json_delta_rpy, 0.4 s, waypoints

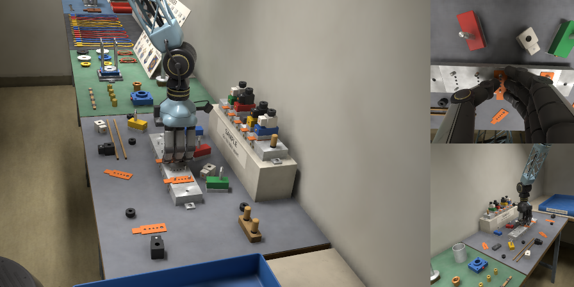R 603 -348 56, 0 0 -100, -40 -92 0, 7, tips 0 -17 176, 30 13 179, 0 13 178, -30 14 178. Camera -73 -1199 681, 62 63 -47, 74 -66 9

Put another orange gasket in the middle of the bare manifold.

{"arm": {"position": {"x": -0.3, "y": -0.1, "z": -1.9}, "grip": 0.02, "thumb": {"thumb_x": 0.0, "thumb_y": 1.9, "thumb_z": -2.0}, "index": {"index_x": 0.0, "index_y": 0.0, "index_z": -2.0}, "middle": {"middle_x": 0.0, "middle_y": 1.0, "middle_z": -1.1}, "ring": {"ring_x": 0.0, "ring_y": 1.0, "ring_z": -1.1}}}
